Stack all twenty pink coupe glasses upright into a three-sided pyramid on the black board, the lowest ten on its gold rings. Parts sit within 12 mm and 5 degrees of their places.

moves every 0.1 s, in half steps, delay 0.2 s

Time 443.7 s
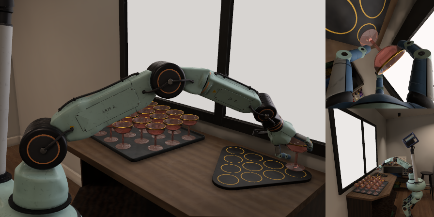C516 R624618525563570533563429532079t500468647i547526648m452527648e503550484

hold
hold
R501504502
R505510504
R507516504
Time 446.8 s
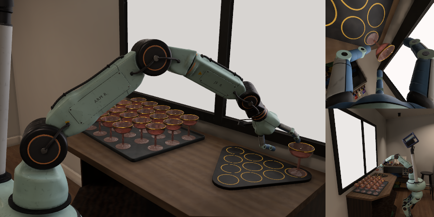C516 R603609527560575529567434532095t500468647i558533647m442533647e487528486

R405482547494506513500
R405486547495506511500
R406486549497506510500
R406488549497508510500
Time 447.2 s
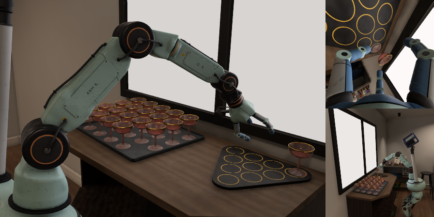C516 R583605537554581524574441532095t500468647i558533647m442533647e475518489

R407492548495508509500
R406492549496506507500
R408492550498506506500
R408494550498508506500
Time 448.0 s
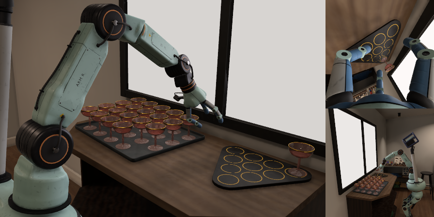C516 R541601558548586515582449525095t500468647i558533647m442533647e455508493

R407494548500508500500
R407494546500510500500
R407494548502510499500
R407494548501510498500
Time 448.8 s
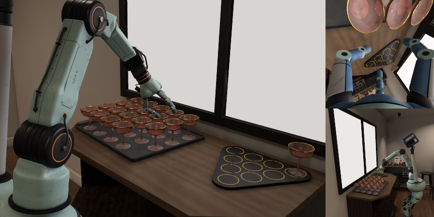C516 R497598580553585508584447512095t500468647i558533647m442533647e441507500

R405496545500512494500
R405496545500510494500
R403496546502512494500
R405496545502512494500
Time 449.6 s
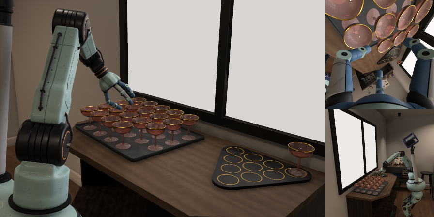C516 R457596598560580499580440497095t500468647i558533647m442533647e425517519

R409516546500512494500
R414526545499512496500
R425544541499512498500
R444558534500510500500
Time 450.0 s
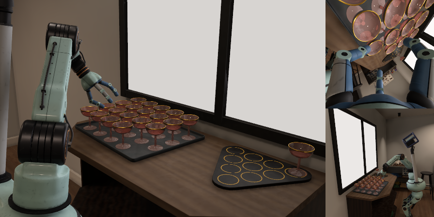C516 R434600609563577492576436489095t500468647i558533647m442533647e413531532

R469554520
R493540508500502500500
R503520503
R504508501
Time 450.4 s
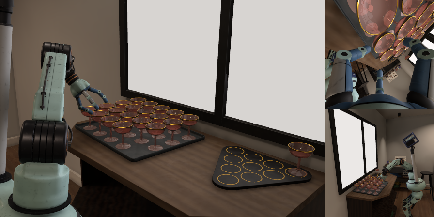C516 R426610614563577488576436486095t500468647i558533647m442533647e408543539

hold
hold
hold
R504510499
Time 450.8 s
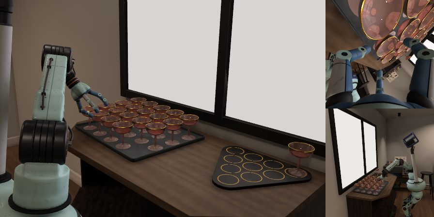C516 R427612614563577488575436486095t500468647i558533647m442533647e408544540

R511522499
R520536497
R526546497
R530548496502500501500
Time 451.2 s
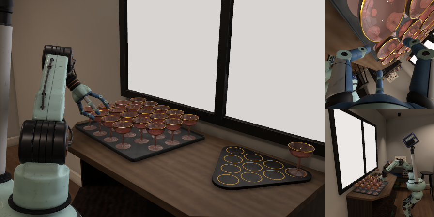C516 R429616614563577488575436486095t500468647i558533647m442533647e410544540

R533542495
R529530494
R520518495
R511510497
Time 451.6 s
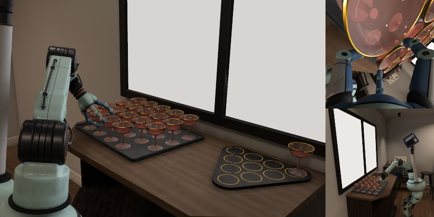C516 R436625613563577489575436485095t500468647i558533647m442533647e413545541

R506506500
hold
hold
hold
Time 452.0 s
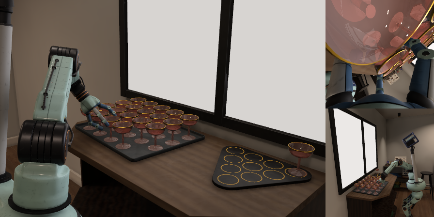C516 R438627613563577489576436485095t500468647i558533647m442533647e414545541

Ri494497501m506497501
hold
Ri494497501m506497501
Ri494497501m506497501
Ri495497500
Rm504498500
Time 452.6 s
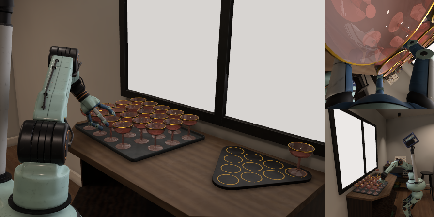C516 R438627613563577489576436485086t500468647i552530648m447530648e414545541

Ri497498500
Ri497498500
Ri496498500
Ri495498500m502499500
Ri495499500
Ri494499500
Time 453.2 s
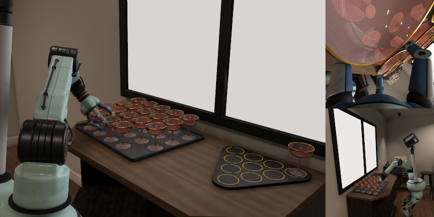C516 R438627613563577489576436485080t500468647i547527648m451528648e414545541

R500498500
R500492500
R500484500
R498466499
R498444499
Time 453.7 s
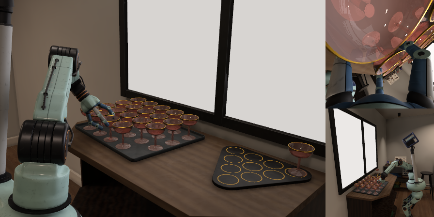C516 R438625613563577489576436485079t500468647i546526648m450527648e414544541

R498420499
R500406500
R507400498500498500500
R514400494
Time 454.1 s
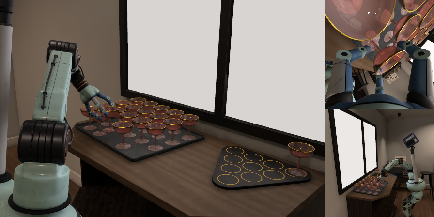C516 R437609613563577489576437485079t500468647i546526648m450527648e414538537

R529410488498498499500
R542424483
R564444475501498498500
R579464467501498498500
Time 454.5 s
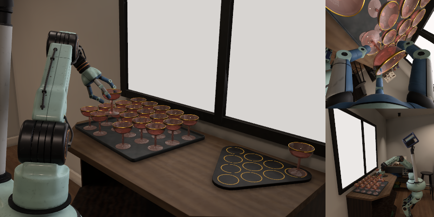C516 R443590610562577490576437487079t500468647i546526648m450527648e418530531

R592480463498498499500
R597494460
R600504459500498500500
R600510459
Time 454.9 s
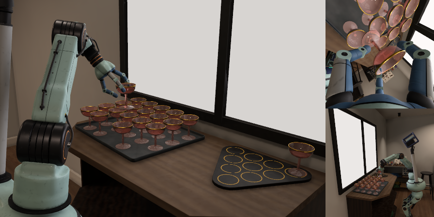C516 R465585601563577491576436488079t500468647i546526648m450527648e427521523

R600516459
R599520460
R597520460501498498500
R600518459
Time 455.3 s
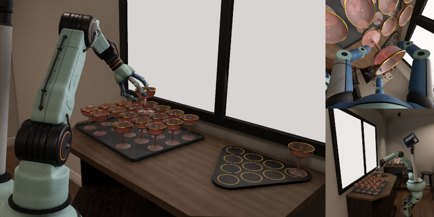C516 R488589592563577491576436489079t500468647i546526648m450527648e436516516

R597518460500498500500
R597520460
R599520460
R600520459501498498500
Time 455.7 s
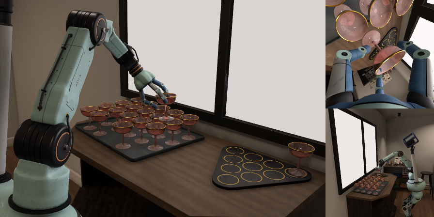C516 R507593585563577492576436490079t500468647i546526648m450527648e444514511

R602518459
R599518460500498500500
R599520460
R601518461501498498500
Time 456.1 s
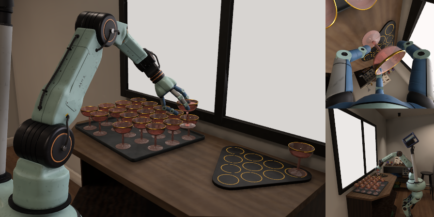C516 R529597576564577493576436490079t500468647i546526648m450527648e452516509

R599518460501498498500
R599520460
R599518462501498498500
R599520462
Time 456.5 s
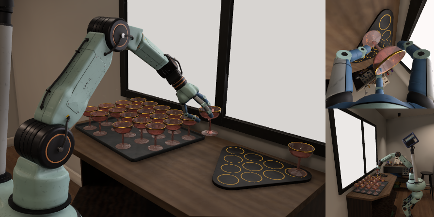C516 R552601567564577494576436491079t500468647i546526648m450527648e462520508

R599522460501498498500
R599524460501496498500
R597526462
R597530462500496500500
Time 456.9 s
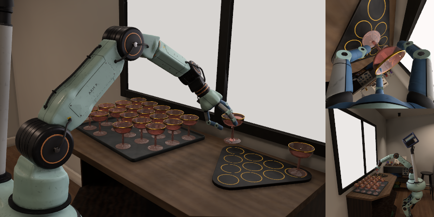C516 R574606558564577495576436493079t500468647i546526648m450527648e473527507

R594532463
R589534466501496498500
R579530473
R566526480501498498500
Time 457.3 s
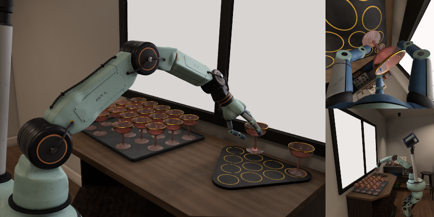C516 R594613550564577496577436495079t500468647i546526648m450527648e486539505

R548520487501498498500
R531512493
R517504499
R508502500
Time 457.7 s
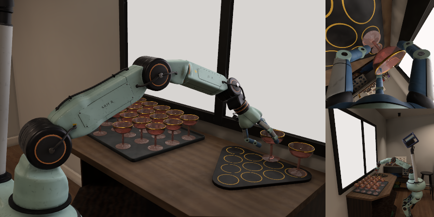C516 R606618546564577497576436495079t500468647i546526648m450527648e493549505

hold
hold
hold
R502504501
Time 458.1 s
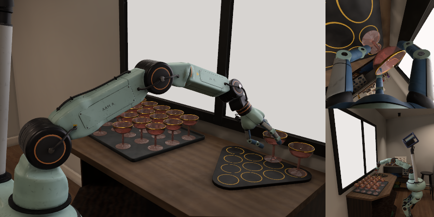C516 R607618546565576497576435495079t500468647i546526648m450527648e494550505

R506510500
R508516500
R508520500
R509520498
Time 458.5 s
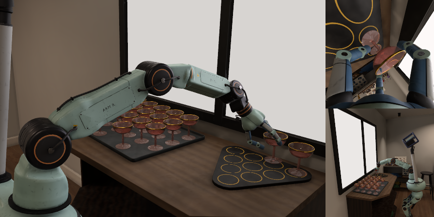C516 R608620546565576497576435495079t500468647i546526648m450527648e495553505

R507518498
R504512501
R502508501
hold
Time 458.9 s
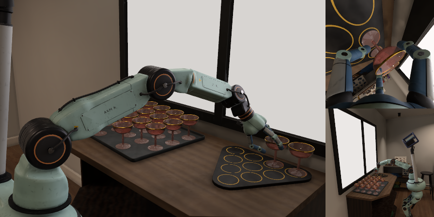C516 R609624546565576497576435495079t500468647i546526648m450528648e496556505

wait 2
Ri506504500m494503500
Rm494504499
Ri506503500m494504499
Ri507503499m495503499
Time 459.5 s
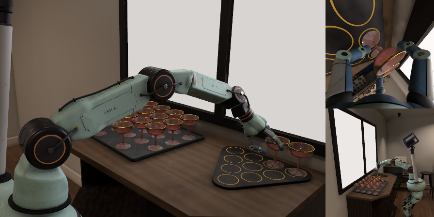C516 R609625546565576497576435495083t500468647i547529648m447530648e496556505

Ri507503499
Ri507503499m499501500
hold
hold
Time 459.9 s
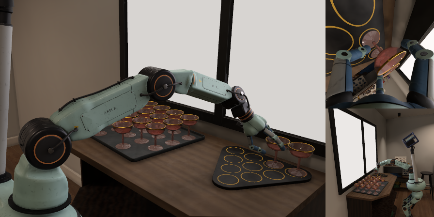C516 R609625546565576497576435495093t500468647i555532647m442533647e496556505

hold
R485494502
R468484501m500500499
R451460502
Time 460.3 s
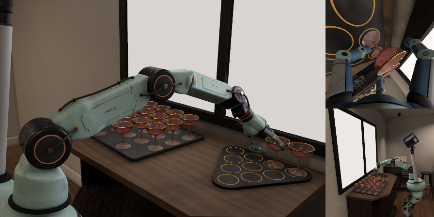C516 R607624547565576497576435495095t500468647i558534647m442533647e495554505

R440440505
R425442513
R410454521499502502500
R400468527
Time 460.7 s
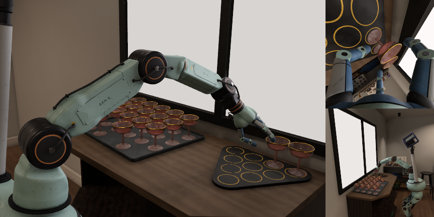C516 R595614548565576497576435495095t500468647i558534647m442533646e486538504

R398480528499502502500
R395486530
R395490530
R397492530
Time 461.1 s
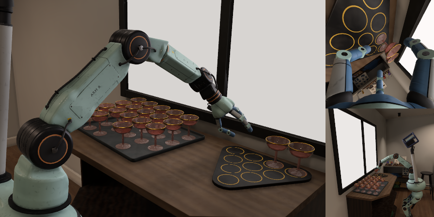C516 R573608554565576497576435495095t500468647i558534647m442533646e473525504

R395492530499500502500
R395492530499498502500
R396492528
R396494528499498502500
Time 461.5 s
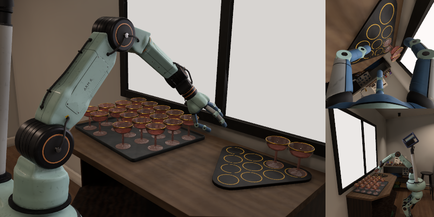C516 R550607560565576497576435495095t500468647i558534647m442533646e461516504

R396494528
R396494528
R396494528500500500500
R395494530500498500500
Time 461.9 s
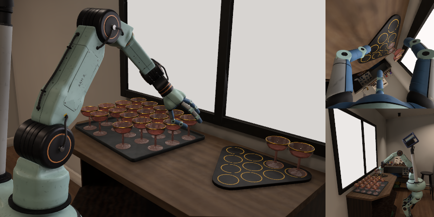C516 R527605566565576498576435496095t500468647i558534647m442533646e451511503

R395492530
R396492528498500499500
R396492528499500498500
R395492530
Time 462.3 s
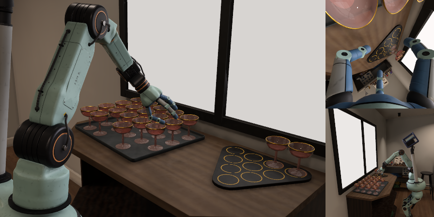C516 R504603572565576499576435497095t500468647i558534647m442533646e442509503

R395492530501500498500
R395494530499500498500
R396494528499500498500
R395496530
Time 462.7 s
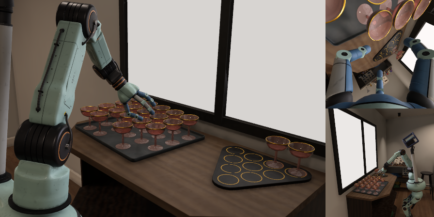C516 R481602579567574499574433497095t500468647i558534647m442533646e435509506

R397500530500500500500
R399506531
R401512531499498502500
R414526531500498506500
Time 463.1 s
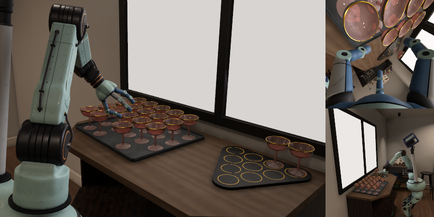C516 R457601585568574499573432497095t500468647i558534647m442533646e426512512

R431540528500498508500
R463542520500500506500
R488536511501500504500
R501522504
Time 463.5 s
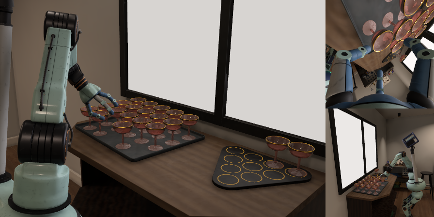C516 R442610592565576499576435498095t500468647i558534647m442533646e420517519

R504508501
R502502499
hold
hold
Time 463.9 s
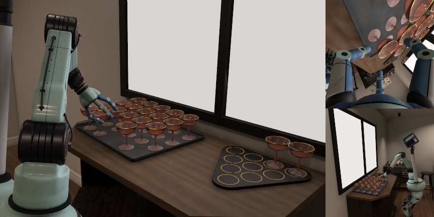C516 R443612592564577500577436498095t500468647i558534647m442533646e420518520

R506496495500496500500
R510492488500492500500
R519488477500484500500
R528488469500476500500
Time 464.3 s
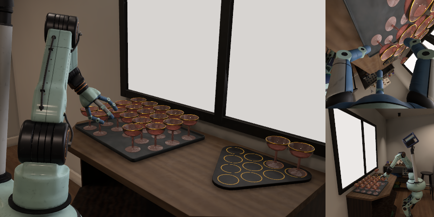C516 R444611590564577503577436502095t500468647i558534647m442533646e421516518

R529496465500476500500
R527506466500478500500
R522510475500482500500
R513510483500488500500
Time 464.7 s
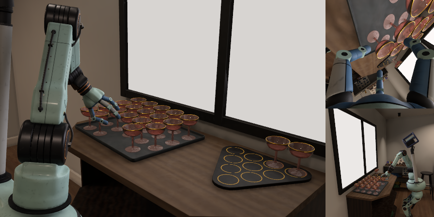C516 R450610584563577513575436514095t500468647i558534647m442533646e425509508

R507506492
hold
R500502500
hold
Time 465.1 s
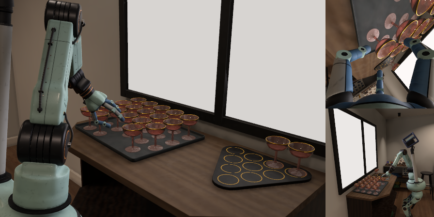C516 R452611582562577516574436518095t500468647i558534647m442533646e426508506

R500500500500498500500
hold
hold
R510504495500496500500
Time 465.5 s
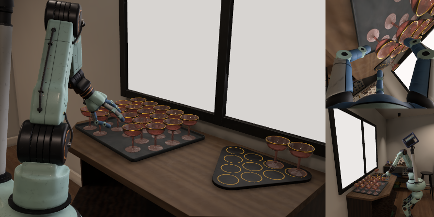C516 R452612582562577517574436518095t500468647i558534647m442533646e426508506

R520512487500492500500
R529528486500488500500
R534540491500488500500
R537548503
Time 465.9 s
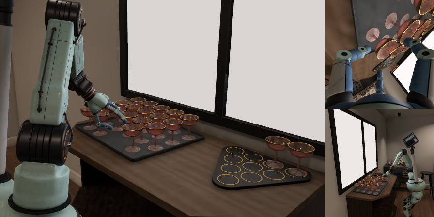C516 R456615580561576520573436522095t500468647i558534647m442533646e428507505

R537550509
R530540511
R522524509
R515512505
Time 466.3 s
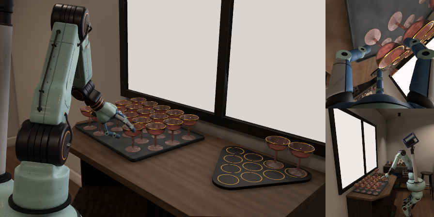C516 R463625581561577521573436524095t500468647i558534647m442533646e431511511

R508506500
R502502501
hold
hold
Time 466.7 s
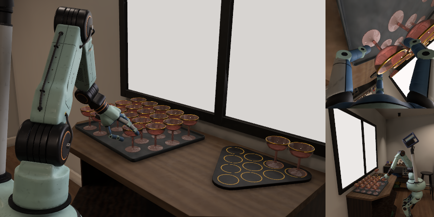C516 R465627582561576522572436524095t500468647i558534647m442533646e432512512

hold
Ri494496501m506496501
hold
Ri494496501m506497501
Ri494497501m506497501
Ri495497500m506497500
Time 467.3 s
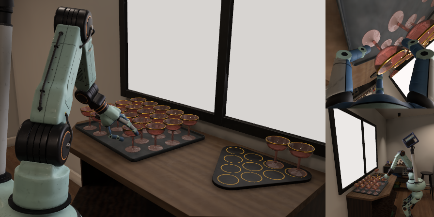C516 R465627582561576522572436524087t500468647i553530648m447530647e432512512

Ri496498500m505497500
Ri497498500m504498500
Ri497498500m505497500
Ri496498500m506497500
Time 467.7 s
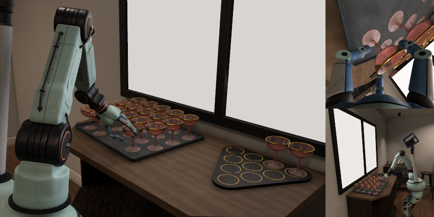C516 R466627582561576522572436524080t500468647i549528648m452527647e432512512

Ri495498500m506497500
Ri494499500m507498500
Ri493499500
hold
R500494500
R500486500
R499472498
R500462492
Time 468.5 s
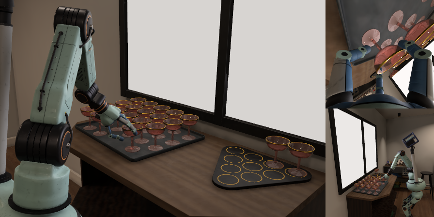C516 R466625582561576522572436524079t500468647i548527648m453526647e432512511

R510456480500502500500
R522458467500506500500
R542468456500508500500
R561478447500510500500
